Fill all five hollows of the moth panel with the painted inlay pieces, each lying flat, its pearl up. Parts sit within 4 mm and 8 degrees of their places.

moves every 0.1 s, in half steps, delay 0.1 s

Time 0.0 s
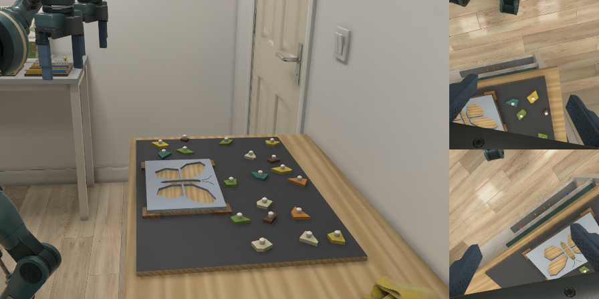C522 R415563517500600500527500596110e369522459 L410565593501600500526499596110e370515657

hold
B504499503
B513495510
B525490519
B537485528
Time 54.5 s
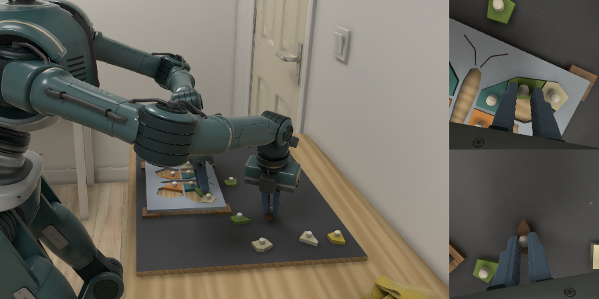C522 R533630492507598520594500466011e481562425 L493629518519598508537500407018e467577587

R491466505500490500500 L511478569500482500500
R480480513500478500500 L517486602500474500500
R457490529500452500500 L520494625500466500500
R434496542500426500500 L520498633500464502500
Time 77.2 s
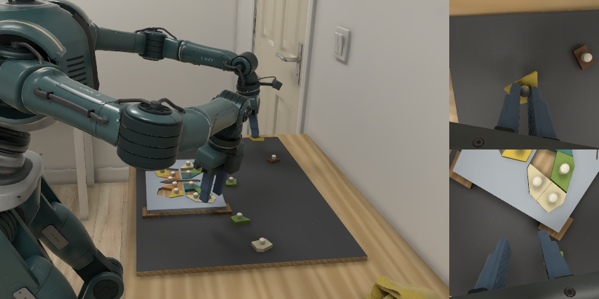C522 R503624486485598515573501568036e473560412 L526625597520598495471501404011e445566630

R584502409500590500500 L440500445498600502500
R579502414498584500500 L442500446498600502500
R569502424498572500500 L442502448498600502500
R547502449500550500500 L442502448500600500500
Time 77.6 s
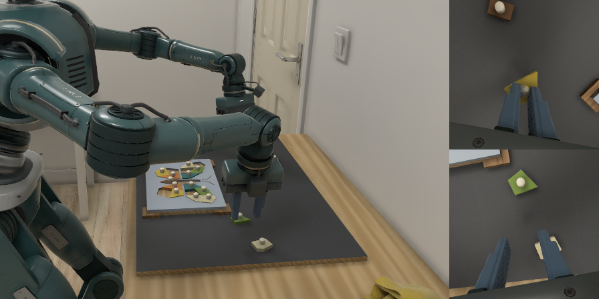C522 R521624467497598521600501509036e467559405 L513625585511598482414500450011e442567632

R525502474500526500500 L442500446500600500500
R510502489498510498500 L442498446500600502500
L442498446498600502500
L442500446498600502500
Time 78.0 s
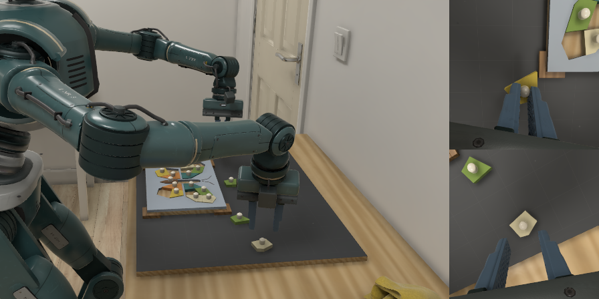C522 R526625461502598521600500491036e466560404 L500625573496598480403500522011e444567630

L442500446500600500500
L442498446500598500500
L442498446498598502500e529496472
L440500445498600502500e532494469
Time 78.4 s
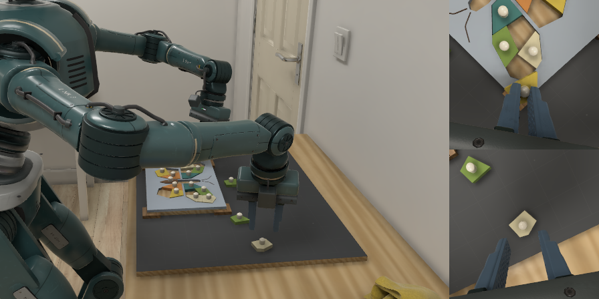C522 R526625461502598521600500491036e466560404 L487625561483598488444500583011e450568625

L442500448500598500500
L445502450500592500500
L453504456500580502500
L468504470500554502500
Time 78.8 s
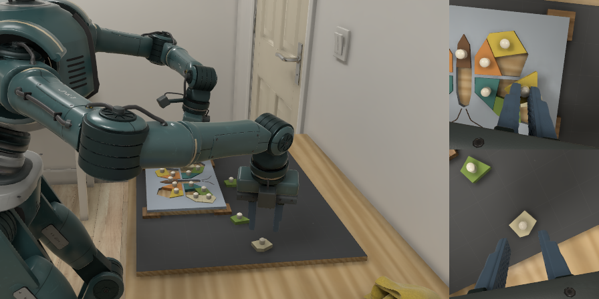C522 R526625461502598521600500491036e466560404 L475625550480598503512500599011e457568616

L484502485498528500500
L493502495498512500500
hold
hold
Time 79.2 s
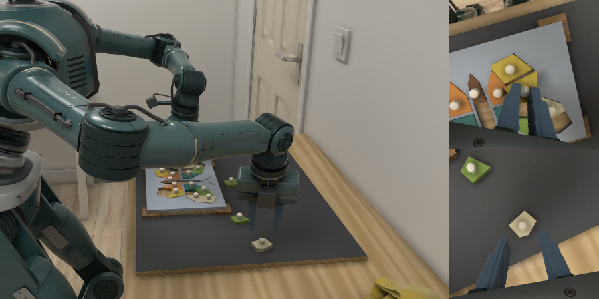C522 R526625461502598521600500491036e466560404 L472626547480598506532500595011e458568614

hold
R500502502 L502504498507498497500
R499504504500500500488 L502510498513498494500
R501510506 L502512498513500494500
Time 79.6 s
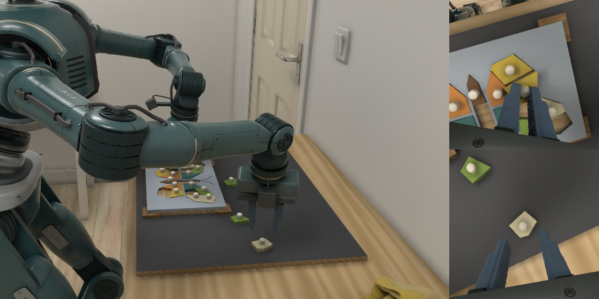C522 R526625462502598521600500491034e466560404 L472627547482598511531495595011e460568612

R501514508 L502512500511500496500
R501516508 L500510500
R501516508 L500506500
R499516508 L498504498500500500500
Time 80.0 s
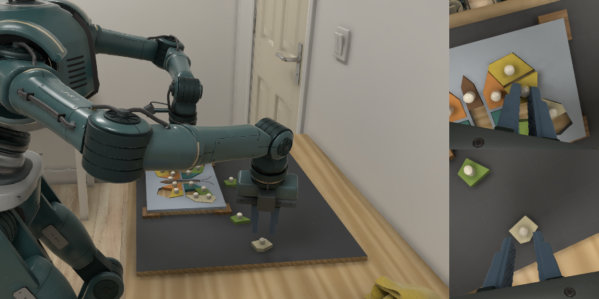C522 R526628463502598521600500491024e467561406 L472629547484597516531490595011e461568610

R499516506 L496504497
R499516504 L497506495
R500516502 L499506496
R500516500 L500506498
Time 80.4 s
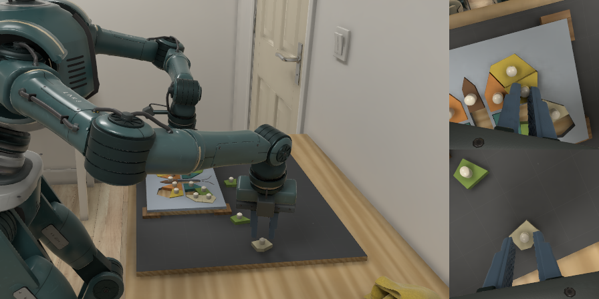C522 R526632465502598521600500491024e468563406 L472630546484597516531489595011e461569609

R500516498 L500506498496500501500
R500514498 L500508502487500504500
R500512500 L501508504483500507500
R500508502 L501506504487498506500
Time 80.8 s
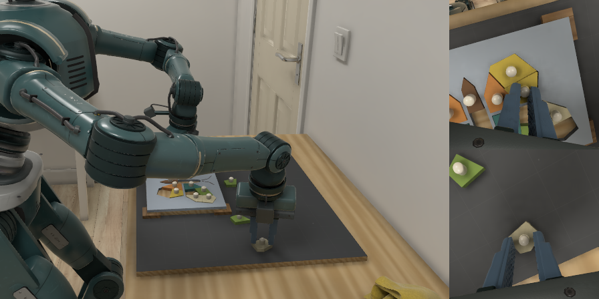C522 R526635464502598521600500491024e468564407 L472631547481598509531498595011e459570612

R500504500502500500476 L502502500493498503510
L500500500498500500507
R500500500500500500500
hold
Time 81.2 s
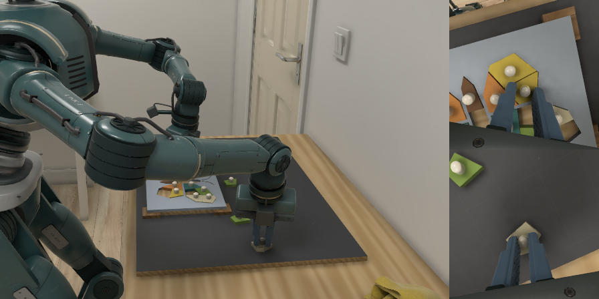C522 R526636464502598521600500491011e468564407 L472632547480598506531501595018e458571614

R500496500
R502482500 L500490500
R500466502 L500480502
R494456511500496500500e502480498 L498472512502494500500
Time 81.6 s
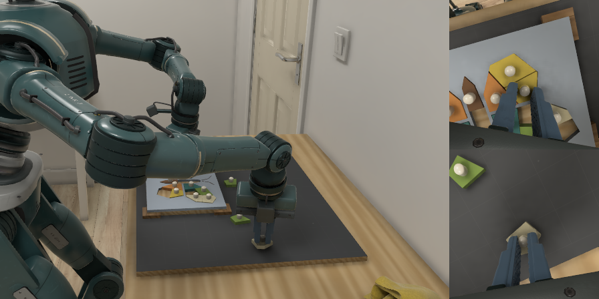C522 R526632465502598521600500491011e468563406 L472630547480598506531500595018e458570614

R489456527500488500500e509478506 L493472527502484500518
R476468559500472502500 L484478562500468500500
R464480591500458500500 L476486593500452500500
R457490612500450500500 L473492613500440502500
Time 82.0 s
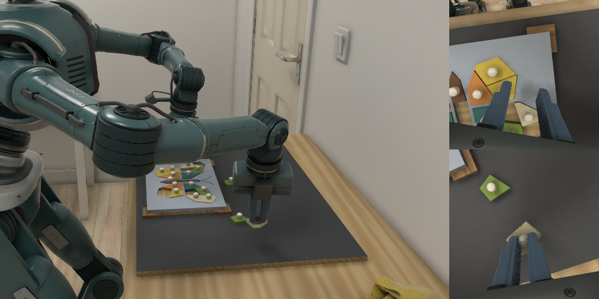C522 R521625477497598521599500511011e472560411 L469625560480598502508500600036e449567626

R454496618500446500500 L470496621500436502500
R454500620500446500500 L469498623500434500500
R452500620500446500500 L470498621500436500500
R452500620502446500500e541502592 L471498613502440500500
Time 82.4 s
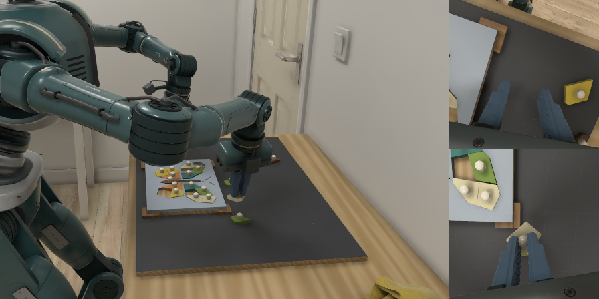C522 R511624503489598518587501549011e482562427 L462624586481598491460501592036e421562645

R454500620502446500500 L475498601502446500500
R454500620502446498500 L483498568500464500500
R452500620500446500500 L490500537500482500500
R454500620500446500500 L498500514
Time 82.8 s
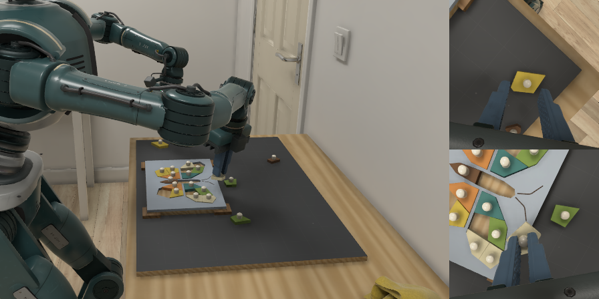C522 R501624529483598512560501580011e488563451 L458623601485598486436501577036e405558649

R456502620502446500500 L499500504502498500500
R457508610502450500500
R461510597502456498500
R473510566500470498500
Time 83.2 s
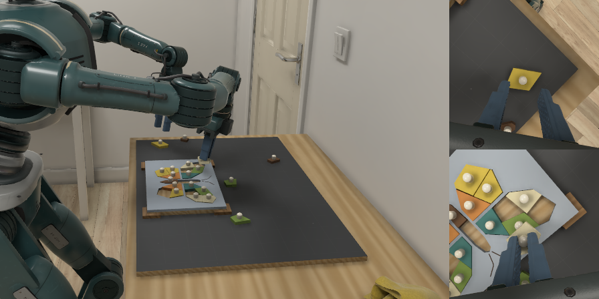C522 R491625553479598505526501597011e486564477 L458624602485598487435500576036e404558649

R486508536500486498500
R496504513
R499500504502498500500
hold
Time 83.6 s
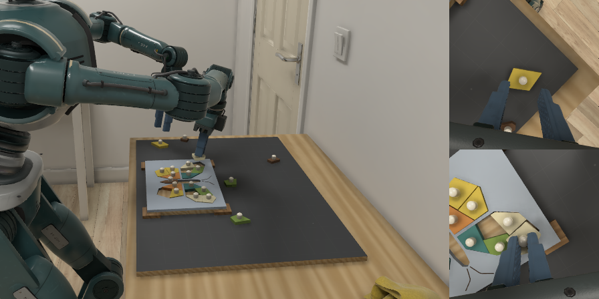C522 R489626558479598504519500598011e485565483 L458623602485598487435500576036e404558649

hold
R502508498501500494500 L500502500
R502514498504500488500 L500504498500500500488
R500516500506500487500 L498510498
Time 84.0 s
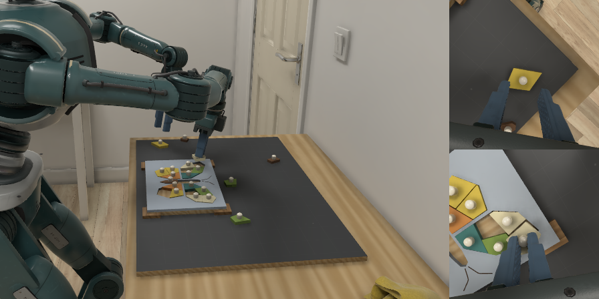C522 R490628558483598505518498598011e485565482 L458624602485598487435500576032e405558649

R498516500506500489500 L498514498
R500512500 L498516498
R500506500 L496516497
R500504498 L496516497
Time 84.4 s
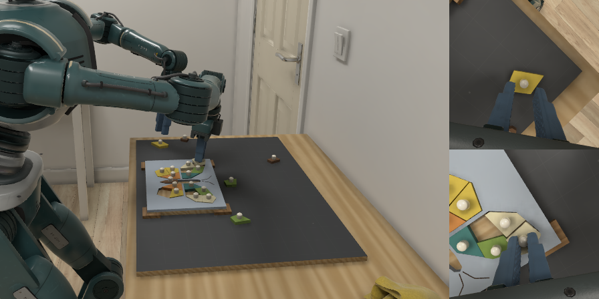C522 R490630558488599508518495598011e485566480 L457627601484598487435500576024e405559649

R499504496 L498516498
R496506497 L500516500
R496506499 L500516500
R496506501 L500516500
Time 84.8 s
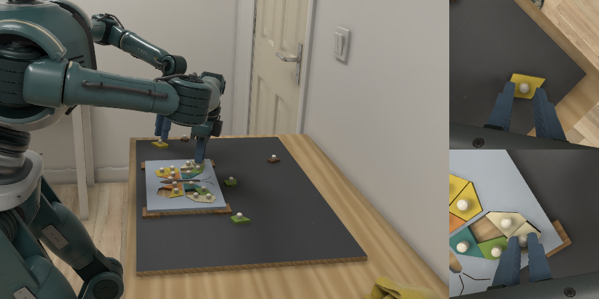C522 R489631558489599508518494598011e485566480 L457631601484598487435500576024e406560649

R496508501499500504500 L500516500
R500510502496500512500 L500514500
R504508501491500517500 L498512500
R504504501494500511500
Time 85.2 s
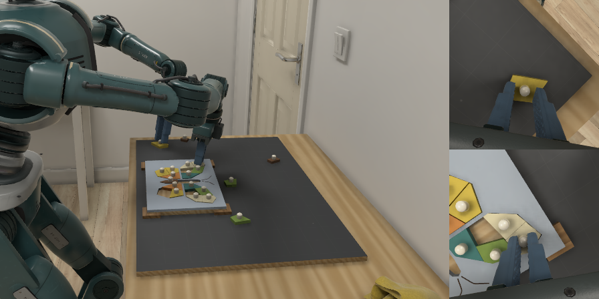C522 R489633558481598504518499598011e484568483 L457634601485598487435500576024e406561649

R502500500497500504510 L500502500500500500476
R500500500500500502507
hold
hold
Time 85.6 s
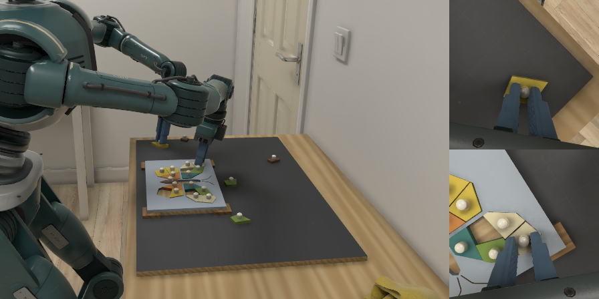C522 R489633558479598504518500598018e484568484 L457634601484598487435500576010e406561649

R500498500 L500498500
R500486500 L500486500
R502474498 L500472498500498500500
R506466487500502498500 L502464488500490500500
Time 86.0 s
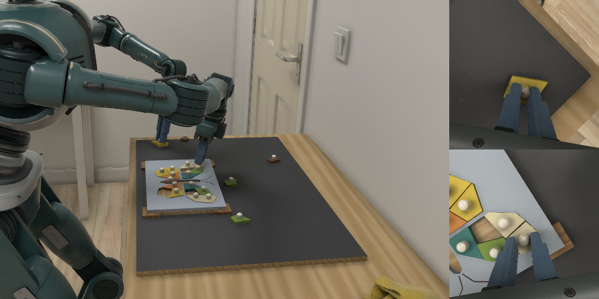C522 R489630558479598504518500598018e484567483 L457631601485598487435500576010e405560649

R513464472500506498518 L505464470500476500500
R528470440500514500500 L511472437500450500500e525498496
R545480412500522502500 L514482405500426500500e544504491
R551488401500524502500 L516492391500414500500
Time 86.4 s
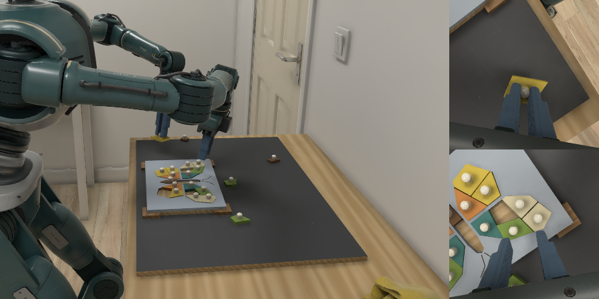C522 R495624546480598506528500596036e488563470 L459625588491598482413500549010e411560648

R549492401500522500500 L514498391500412500500
R546494404498522500500 L514500395500414500500
R546496404498522500500 L515500397500416500500
R546496406500522500500 L513500397500416500500
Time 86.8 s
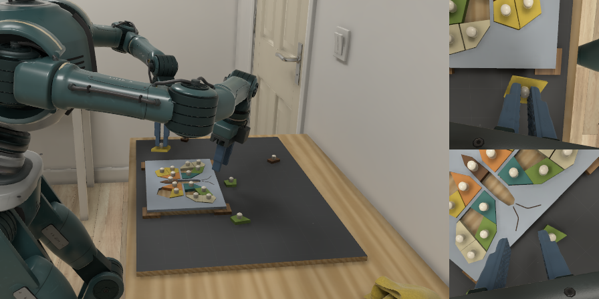C522 R506622524481598509544500590036e488562450 L463625565503598480401500487010e427566642

R548496405500522500500 L514500395500414500500
R549496403500522500500 L516498393500412500500
R546496404498522500500 L516500391500410500500
R543496410498522502500 L517500387500406498500
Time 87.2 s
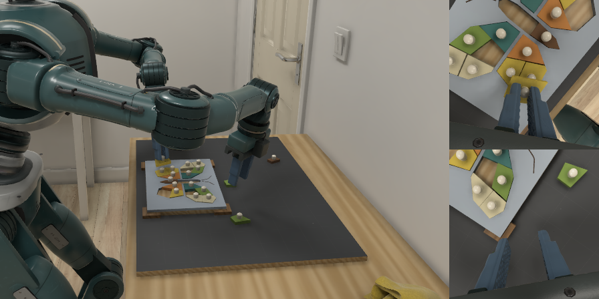C522 R516621503483598512559500581036e485561434 L466625542514598486429500430010e448577623

R536496429500516500500 L515502387500406498500
R522498455500510500500 L515502389500412498500
R510498479 L511502411500430500500e544514384
R503500492e500492498 L507502446498456500500e530484430
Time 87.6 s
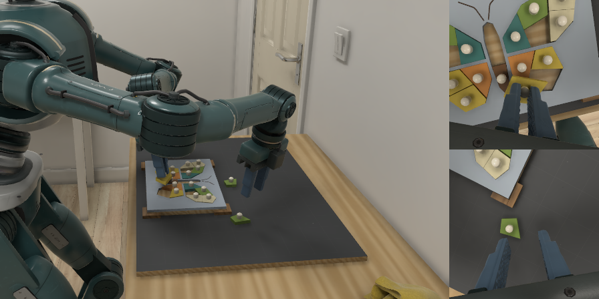C522 R521621492484598514566500575036e482560427 L469625519520598498484501401010e462584594

L504502476498478500500e517480472
Le507488493
R500500502
hold
